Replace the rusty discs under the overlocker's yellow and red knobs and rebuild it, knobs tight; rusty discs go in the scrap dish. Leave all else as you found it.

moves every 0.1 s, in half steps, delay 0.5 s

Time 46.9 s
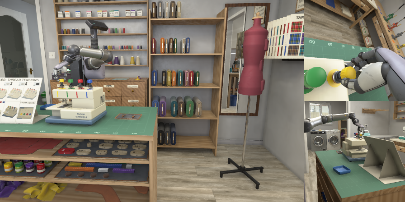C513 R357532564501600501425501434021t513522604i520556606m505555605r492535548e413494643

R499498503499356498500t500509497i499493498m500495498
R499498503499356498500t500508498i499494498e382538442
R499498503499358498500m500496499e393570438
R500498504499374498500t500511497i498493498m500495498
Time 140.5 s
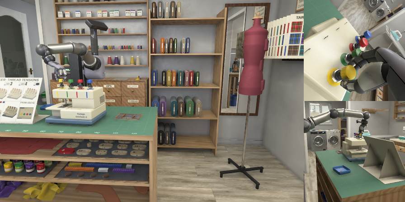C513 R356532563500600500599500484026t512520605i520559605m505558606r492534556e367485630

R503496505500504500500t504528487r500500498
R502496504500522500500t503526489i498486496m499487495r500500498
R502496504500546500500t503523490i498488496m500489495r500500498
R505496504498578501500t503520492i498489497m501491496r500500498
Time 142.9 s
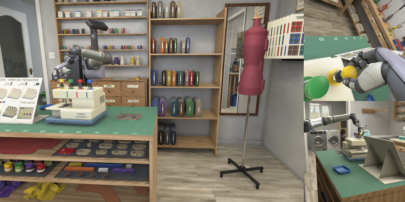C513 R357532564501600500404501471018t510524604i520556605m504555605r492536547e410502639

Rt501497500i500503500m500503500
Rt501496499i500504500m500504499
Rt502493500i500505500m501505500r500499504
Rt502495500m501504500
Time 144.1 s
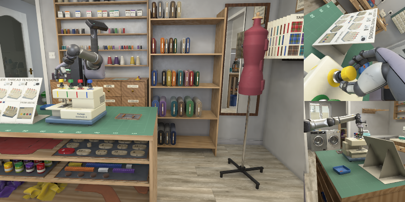C513 R357532564500600500404500529035t512515604i520563605m505563605r492535553e396503631

R501498506499374503500
R498496505499372503500e539434545
R497498504499372503500
R497496504499372503500e477394521
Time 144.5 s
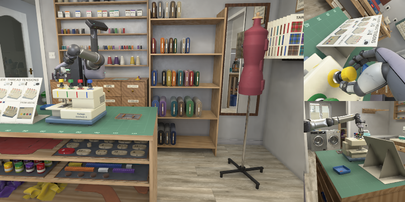C513 R356532563501600500401501514035t512515604i520563605m505563605r492534555e401503633

R496498505497372504500
R496496505496370502500e421400496
R496498502498370501500
R496498502498368501500
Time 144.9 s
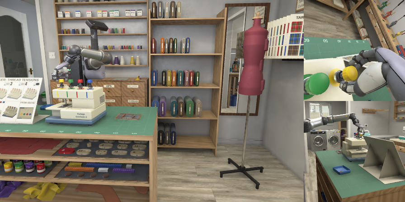C513 R357532564501600501416502446035t512515604i520563605m505563605r492534556e413498642

R498500501498368501500e389474461
R499498503498368501500
R501498502498370501500
R501498502497370499500e399548449
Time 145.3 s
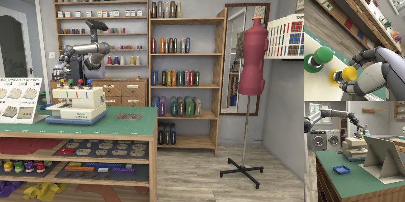C513 R357532564501600501474501403035t512515604i520563605m505563605r492534556e406479645

R499500503497374499500t501504500i500496500m500497500e407572447
R500500504500390500500m500496500
R503502505500410500500t500504500i500495500m500496500
R503500505500444500500t500503500i500496500m500496500
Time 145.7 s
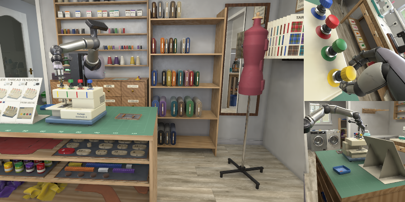C513 R356532564500600501548501412035t512515604i520563605m505563605r492534556e388473639

R503500505500472500500t500503500i500496500m500496500
Rt500503500i499500500m500496500
Rt500503500m500501500
Rt500505499i499496499m500498499
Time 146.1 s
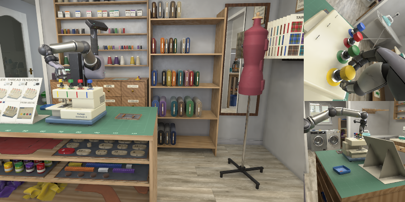C513 R356532563500600500594500467030t513518604i520560605m505561605r492534556e372482631

Rt502520493i499487496m500490496r500500498
R502498504t504533485i498480493m499483492
R502498504500504500500t503527489i498484495m500486494r500500497
R502496504500522500500t503524491i498485496m500488496
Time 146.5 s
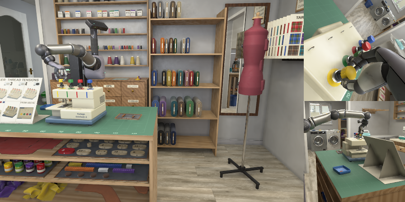C513 R357532564500600500600500491024t513521604i520558605m505557605r492534556e366487629

R502496504500548500500t503523491i498486496r500500498
R502496504500578500500t503521492i498487496m500490496r500500498e569450525
R502498504500602500500t503518494i498489497m500492497r500500498
R502498504500618500500t503516495i498490497r500500498
R502498504500624500500r500500498e605464545
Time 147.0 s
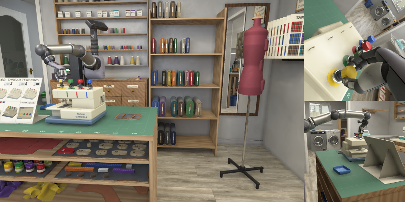C513 R356532564500600500600500491019t513524604i520556605m504555604r492534553e366487629

R502498504500626500500r500500498
R502498504501626502500m500493497r500501498
R502498504501626502500t502516495i498491497e606524539
R502498504500626500500
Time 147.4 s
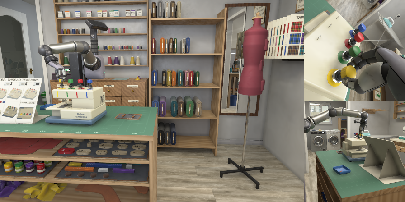C513 R356532564500600500589500454019t512524604i520556605m505555605r492534551e375479632

R502498504500626500500t503516495r500501499e595570523
R503498501498626501500t503518494i499490497
R503498501498626501500t504519493i499489497m499491496e559604496
R503498501498626501500t504520493r499501500
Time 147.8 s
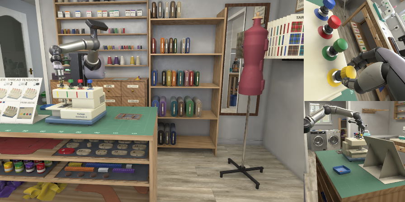C513 R356532564500600500536500407019t512523604i520556605m505555605r492534548e393474640

R501498502500626500500e503600471
R500498500500628500500
R500498500501628502500
R499498503501626502500
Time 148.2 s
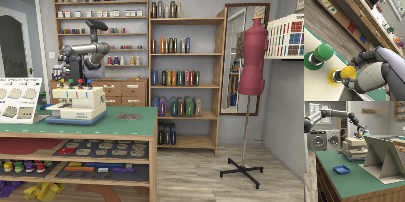C513 R356532564500600501464501407019t512524604i520556605m505555605r492535547e409484644

R499498503501610502500
R499498503501588502500t504515495i498491497m500493497
R499498503503556501500t502505499i499497499m500498499
R499498503502528499500t500499500i500501500m500501500
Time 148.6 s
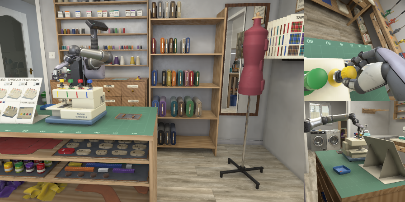C513 R357532564501600500411501454019t511524604i520556605m504555604r491536547e412500641

Rt500498500i501502500m500502500
Rt501497500i500503500m500503500
Rt501496500i500504500m500504500
Rt501494500i500505500m500505500r500499504
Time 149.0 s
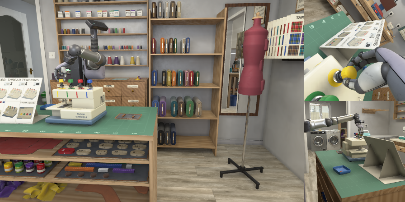C513 R357532564500600499402500518019t511524604i520556605m504555604r491536547e400503633

Rt501495500i500504500m501504500r501498505
Rt501497501m501503501r501498506
hold
R500498504500498500500r500500503
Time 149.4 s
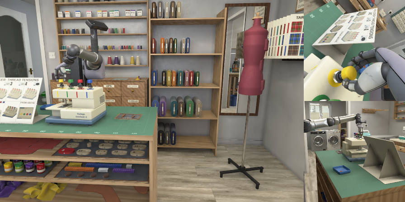C513 R357532564500600500404500530024t510521604i520558605m504558604r491536547e396502631

R500498504500488500500t501500500r500500502e513512504
R500498504500470500500
R501498502500436500500
R503498501500404500500
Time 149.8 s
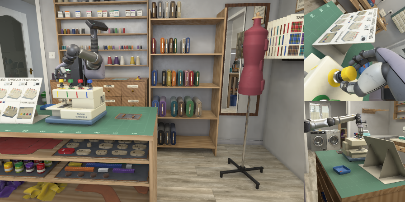C513 R357532564500600500404500530035t512515604i520563605m505563605r492534552e396502631

R502498504498382501500e583484556
R501498506498374501500
R498498505499372503500
R496498505499372503500e510408536
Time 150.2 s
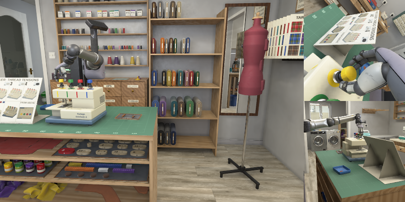C513 R356532564500600500403500524036t512515605i520564605m505564605r492534555e398504631

R496498505497372504500e480396522
R496496505497370504500
R497496504497370504500e423402495
R496498502498370501500
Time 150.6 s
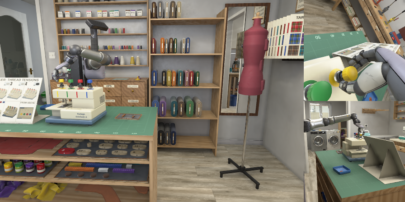C513 R357532563502600500407502463036t513515604i520564605m505564605r492534555e411501640

R498498501498370501500e394448470
R498498501498368501500
R501498502498368501500e391498455
R499498503497370499500
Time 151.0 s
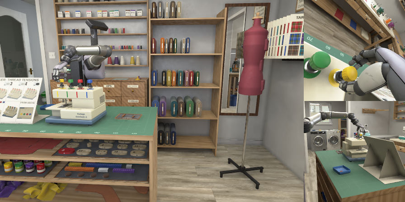C513 R357532564501600501457501410036t513515604i520564605m505564605r492534555e410485644

R499500503497370499500e396544448
R499500503497374499500t500504500i500496500m500496500e405568448
R500500504500388500500t500505500i500495500m500495500
R503500505500410500500t500505500m500495500
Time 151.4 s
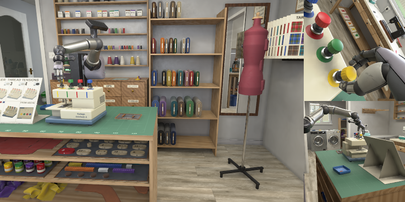C513 R357532564500600501531501405036t513515604i520564605m505564605r492534555e393473641

R503500505500444500500t500504500i500496500m500495500
R503500505t500504500i500496500m500495500
Ri499499500m500498500
Rt501515496i499493498m500493497r500500499
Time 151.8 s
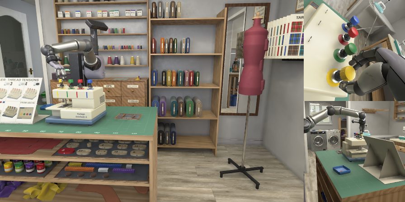C513 R356532563500600500588500452034t513516604i520563605m505563605r492534555e376479633

Rt503529488i498486496m500487494r500500497
Rt504533484i498483494m499484492
R502498504500512500500t503528488i498485495m500486494r500500498
R502496504500534500500t502521492i498487496m500488495r500500498
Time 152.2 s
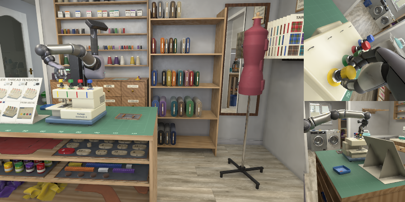C513 R356532563500600500600500490024t513521605i520558605m505557606r492534555e366487629

R504496503500562500500t502519494i498489497m500489496r500500498e557462518
R504498503501592502500t502516495i498491498m500491497r500500498
R504498503501612502500t502514496i499492498m500492497r500500498
R502498504500622500500t502513496m500494498r500500498e603458541
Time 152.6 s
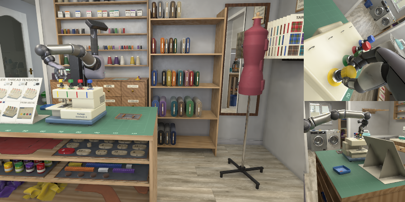C513 R356532564500600500600500491019t513525604i520557605m505556605r492534553e366487629

R502498504500624500500i499493498r500501498
R502498504500626500500t502514496m500493498
R502498504500626500500t503517495i498492498m500492497r500501499e605512542
R502498504500626500500t503519494i498491498m500491497
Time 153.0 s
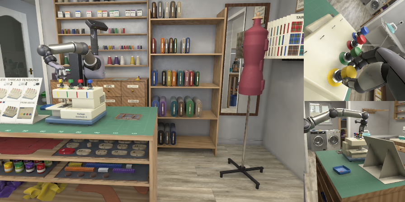C513 R356532564500600500592500462019t512524604i520557605m505555605r492534551e374481631

R502498504500626500500r500501499
R504498503500626500500t504518494e586578518
R503498501500624500500t504517495m500492497
R503498501501624502500t504515496i499492498
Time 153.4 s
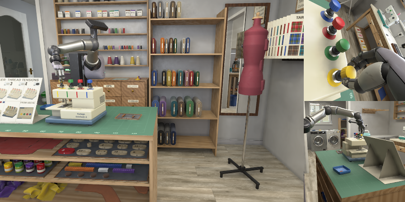C513 R356532564500600500544500410020t512523604i520556605m505555605r492535548e391475638

R503498501501626502500t504514496m500493497e518604479
R503500501501628502500t504513496i499493498
R500500500501628502500
R500498500501628502500t504512497m500494498e432544443
